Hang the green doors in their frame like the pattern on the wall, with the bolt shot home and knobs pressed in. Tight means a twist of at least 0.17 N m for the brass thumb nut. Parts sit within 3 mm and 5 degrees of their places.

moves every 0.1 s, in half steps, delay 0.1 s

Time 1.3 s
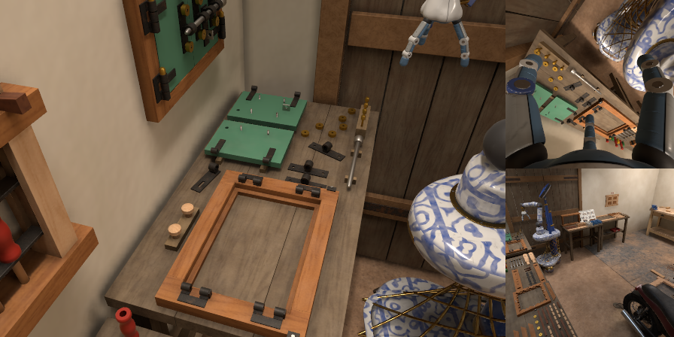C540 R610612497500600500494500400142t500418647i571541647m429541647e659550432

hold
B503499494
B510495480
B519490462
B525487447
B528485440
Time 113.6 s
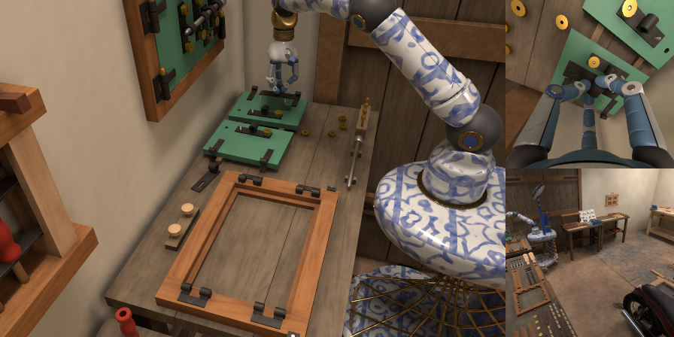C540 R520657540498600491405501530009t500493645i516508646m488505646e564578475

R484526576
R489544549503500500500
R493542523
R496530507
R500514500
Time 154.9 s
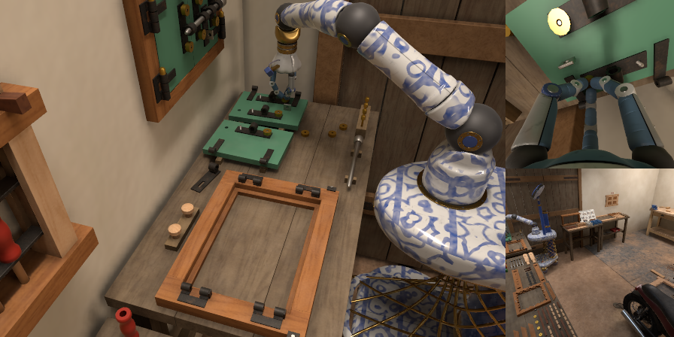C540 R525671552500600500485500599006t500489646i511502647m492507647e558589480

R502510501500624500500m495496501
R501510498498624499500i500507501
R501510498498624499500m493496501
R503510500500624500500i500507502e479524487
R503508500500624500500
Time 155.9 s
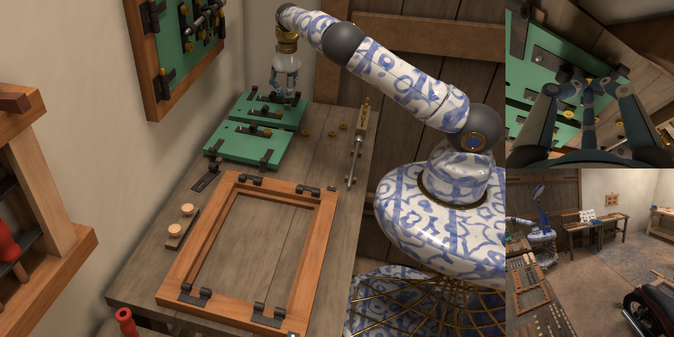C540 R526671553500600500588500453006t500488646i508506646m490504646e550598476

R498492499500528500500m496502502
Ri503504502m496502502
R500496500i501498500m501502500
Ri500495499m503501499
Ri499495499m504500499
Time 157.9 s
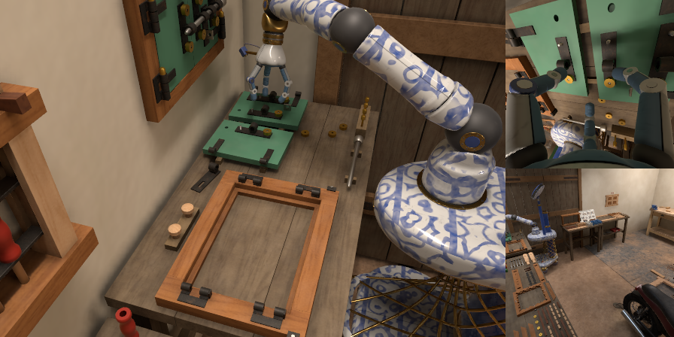C540 R508658526488594467573530561076t500454647i540523647m460523647e555589476

R470506455491436532500
R473514458492442530500
R481532467493460523500
R489548482495476515500
R495546493499490507500
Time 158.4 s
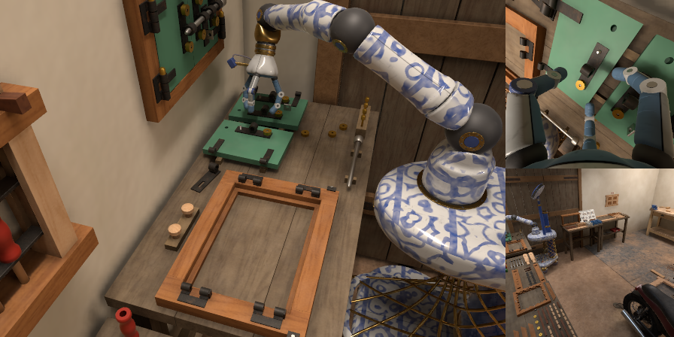C540 R502663516485589456533546582076t500454647i540523647m460523647e556590477

R500532497
R501516498
R502504501500500500500
hold
hold
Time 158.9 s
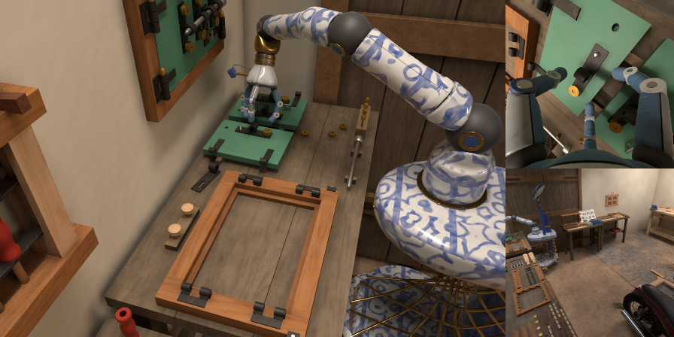C540 R502669516484588456530547583076t500454647i540523647m460523647e554592478

Rt500487500i501500500m499500500
Rt500486500
hold
hold
Rt500499500
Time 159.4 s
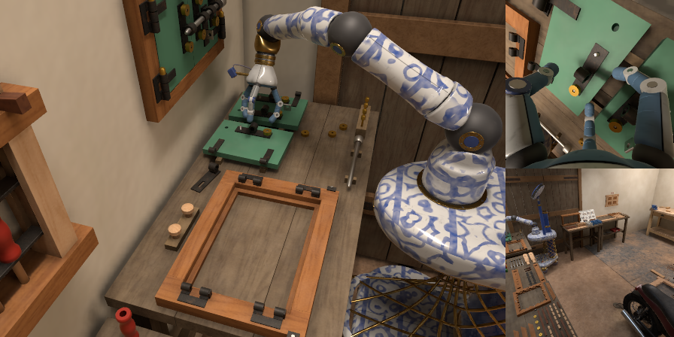C540 R502669516484588456530547583086t500440647i540523647m460523647e554592478

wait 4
R503510503
R505520504
R503526503
R500528500
R500528497
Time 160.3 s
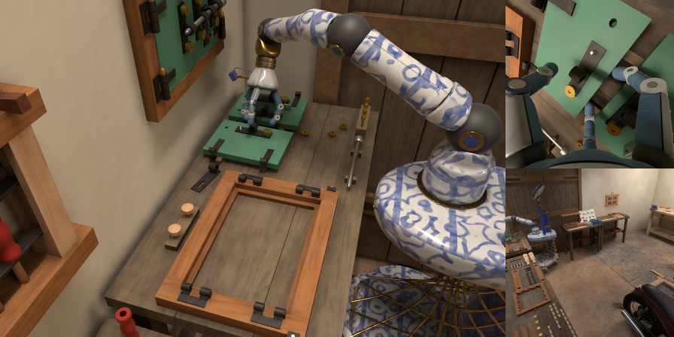C540 R503672517484588456530547583086t500440647i540523647m460523647e554594478

R500524494
R498518490
R495516488
R493516486i500501500
R495514488
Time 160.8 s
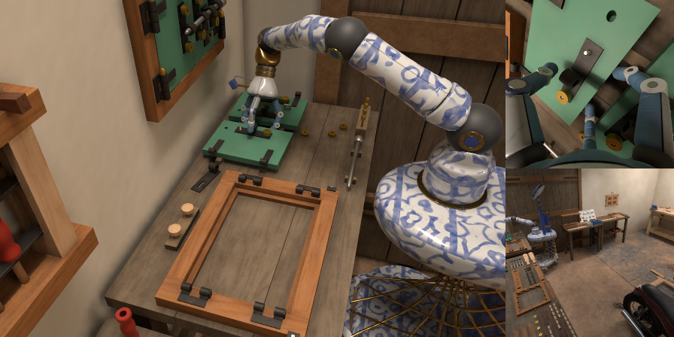C540 R502679515484588456530547583087t500440647i540524647m459524646e553596478

R498510490
Rm499497500e495504493
Ri500498501m500496501
Ri501497501m500495501
R500498500500500500500t500509500i501497501
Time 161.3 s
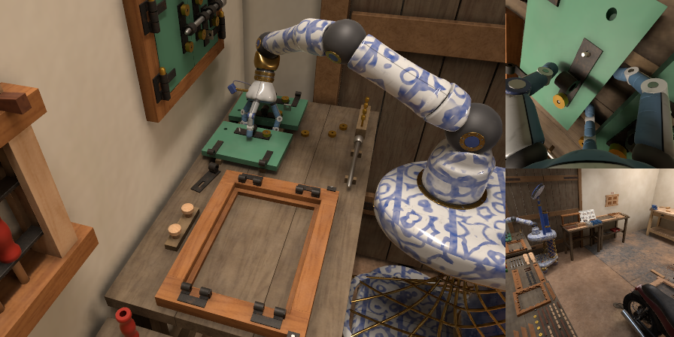C540 R501680513484588456530547583087t500440647i540524647m459524647e552596477

Rt500524500i501497500m501496500
Rt500523500i500498499m502498499
R500500500t500524498i499499498m502499498
Rt500526495m501497497
Rt500527493i497494497m501495497
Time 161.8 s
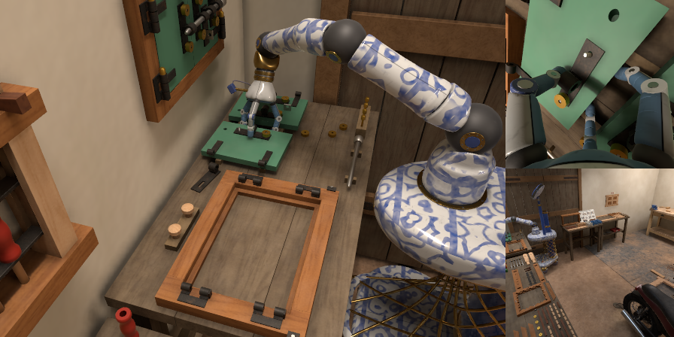C540 R501680513484588456530547583080t500454648i542526647m460526647e552596476

Rt500526493i496489498m501490498
Rt500525493i496483499m501484499
hold
hold
R502492501
R502482501
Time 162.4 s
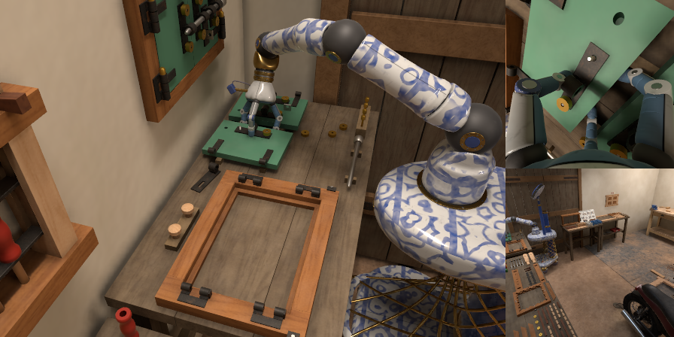C540 R501680513484589457530546584076t500463646i541529645m459529645e552596476

R502474501m501492502
R502466501m502486503
R502450501m502483503
R501438498t500516496i495481498m505482501
R501426487t500513497m508480498
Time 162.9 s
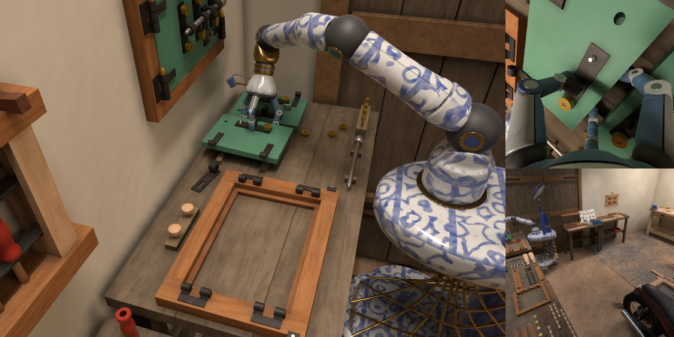C540 R501672513484589457530546583076t500465646i542530646m460532648e554591475

R501422472t500511498m506481498
R500440445
R500468421e508456438
R501488408497498500500
R500494405
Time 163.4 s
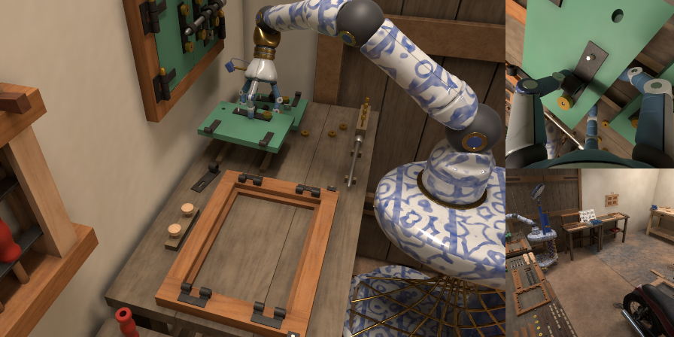C540 R501659502484589457530546583076t500461647i543528646m461530648e557581466

R501496408
R501496408
R501496408497498500500
R502494406
R502494406e520476449
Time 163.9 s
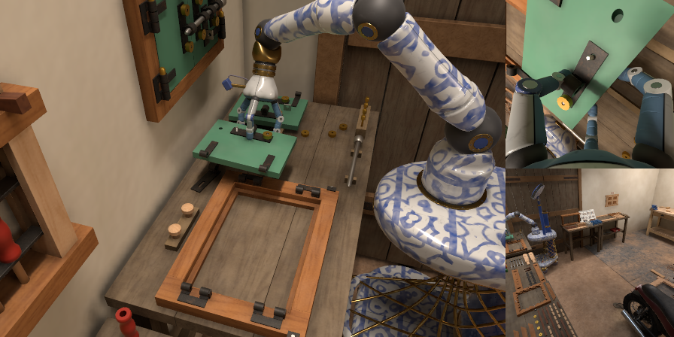C540 R501659475484589456529546584077t500461647i543528646m461530648e563570447

R501496408e521480452
R501496408
R501494408497498500500
R501494408
R501496408
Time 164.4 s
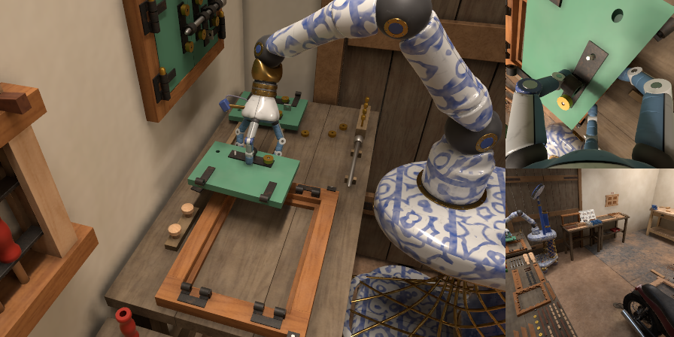C540 R501659452485589456529547584077t500461647i543528646m461530648e568565437

R501496408
R501494408497498500500
R501494408
R502496406
R502498409e516498463
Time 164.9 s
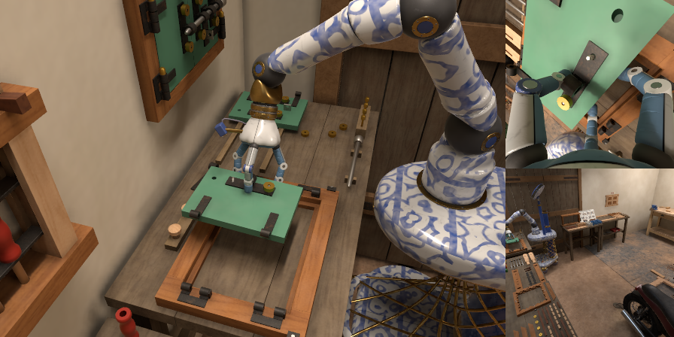C540 R500659425486589456528546584077t500461647i543528646m461530648e575562427

R499502412499498502500e510502464
R500520423500498500500
R500538439501500498500
R500548463503500500500
R502546483
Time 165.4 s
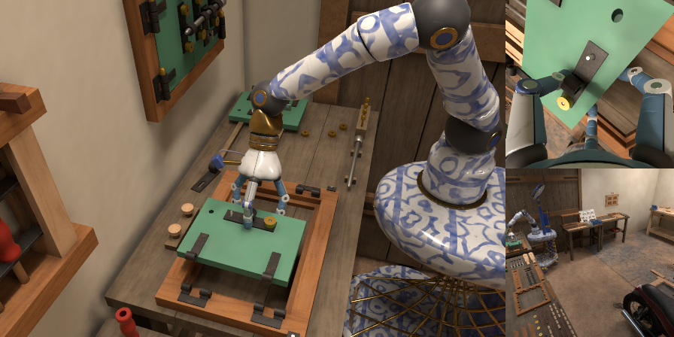C540 R500664406487589457528545585077t500461647i543528646m461529648e576564419

R503534497500500500500
R502520501500500500500
R500508503
hold
R502496501
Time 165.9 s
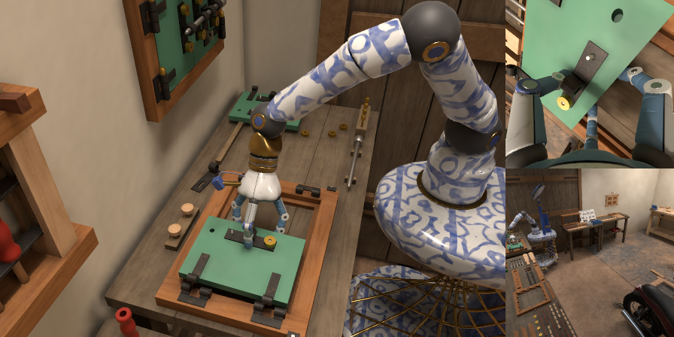C540 R500673403487590459528543586077t500461647i543528646m461529648e572567416

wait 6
R502494501
hold
hold
hold
R503498503496500499500
R506502505
R506506505494500498500
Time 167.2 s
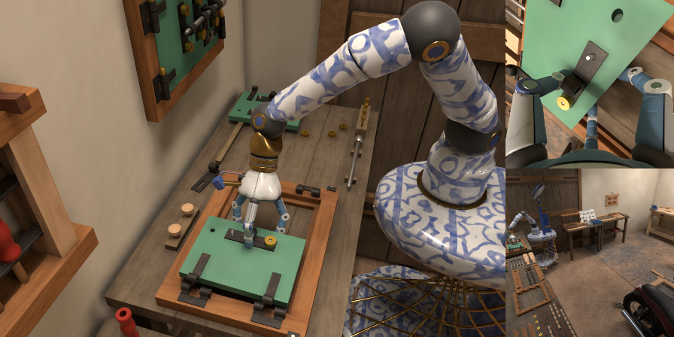C540 R500673403488590459528543586077t500461647i543527646m461529648e572567417

R506506505
R503508505497500497500
R505510504
R502514501497500500500
R502514501
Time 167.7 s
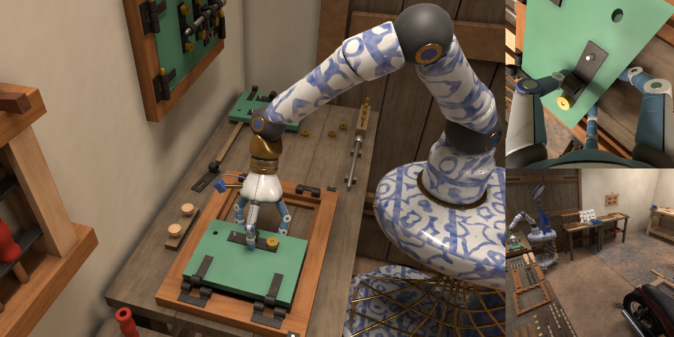C540 R502676404490590457529544585077t500461647i543528646m461529648e569569417

R502514501
R502512501
R500506500
hold
hold
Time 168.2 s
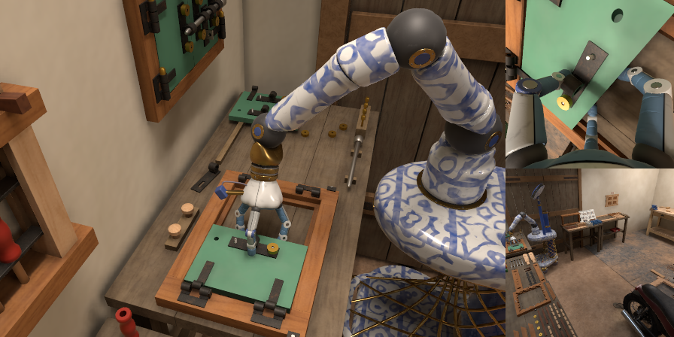C540 R502680404490590457529544585076t500461647i543527646m461529648e568570417

R500500500500500500500t500507499i496494500m504494500
Rt500501500i500500501m500500501
Rt500499500i501500500m499500500
Rt500499500i502500500m498501500
Rt500499500i503501500m497501500
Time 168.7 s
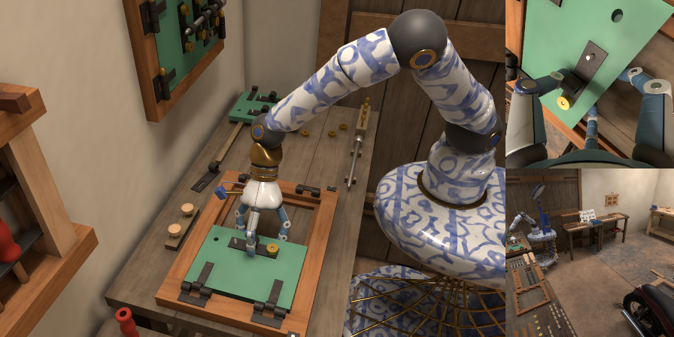C540 R502680404490590458529543585079t500458647i543528646m461530648e568570417

Rt500499500i504501500m496501500
Rt500488499i510504500m489503499
Rt500481498i516506500m483505498
Ri517506500m482505498
Rt500494500i516506500m492500499
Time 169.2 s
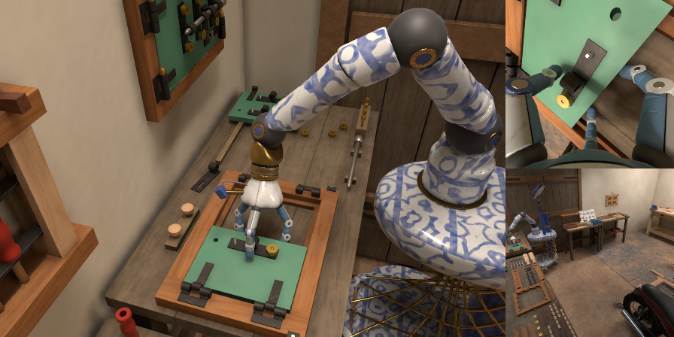C540 R502680404489590457529544585101t500443646i550529646m449533647e568570417

Rt500501501i513506499m501497500
R500502503t500503501i510507499m505495500
R500502506m506496500
R500502506i504506499
R502502504i502506499
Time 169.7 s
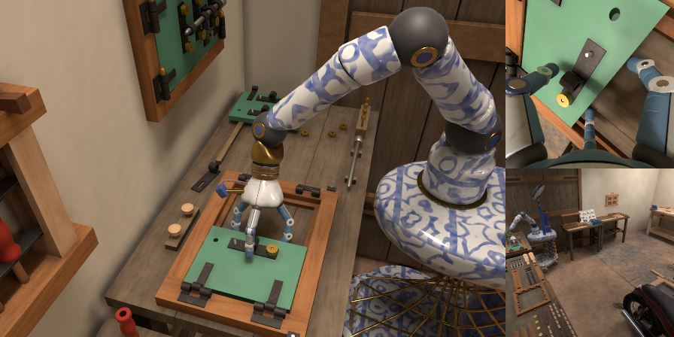C540 R502679405489590457528544585109t500442647i562532646m448530647e568569417

R502502504i500505499
R502502507i498505499
R502502507i497504500
R503500505i496504500
Ri495503501
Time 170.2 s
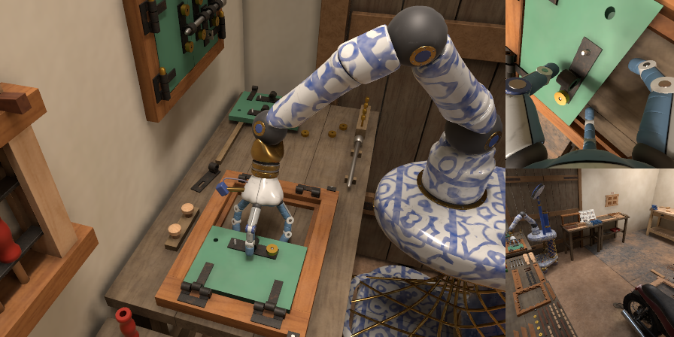C540 R502679406489590457528544585108t500442647i561534646m450529647e568569418

R503502503i495502501
Ri495501501
Ri494500501
hold
Ri494500501
Ri494499501
hold
R501502498i495499500
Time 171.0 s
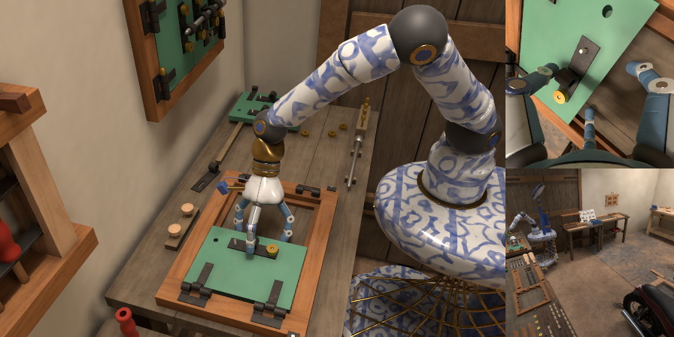C540 R502679407489590457529544585104t500442647i555533647m450529647e568569418

hold
hold
R500482500i498500500
R502462501
R500450503i501499500
R500452503i501498500
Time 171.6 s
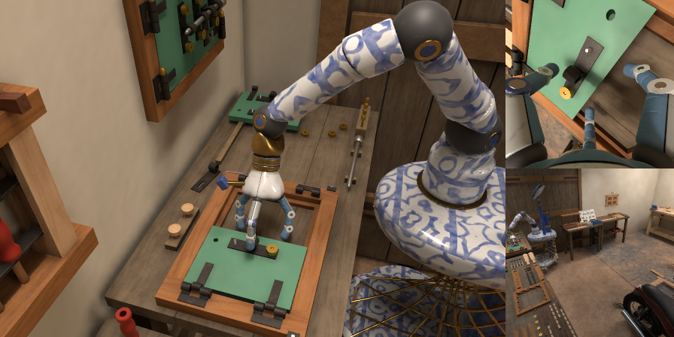C540 R503673407489590457529544585103t500442647i552533646m450529647e572566419

R499470502i500498500
R500488500i498498500
Ri497498500
R500500500i498498500
hold
hold
